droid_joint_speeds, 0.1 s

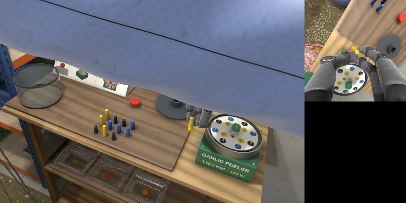R joints 78 62 -96 106 -67 -3 77, 679 -380 183, 2 20 -98, 57 80 17, 0, tips 0 -9 174, 15 15 178, -15 -2 172. Torso joints 913. Camera 114 -702 752, 57 53 -63, 72 -69 7

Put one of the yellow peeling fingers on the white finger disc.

[0.27, -0.02, -0.11, -0.44, -0.15, 0.30, -0.67, 1.00, 0.000, 0.000, 0.000, 0.000, 0.000, 0.000, 0.000, 0.000, 0.000, -0.013]
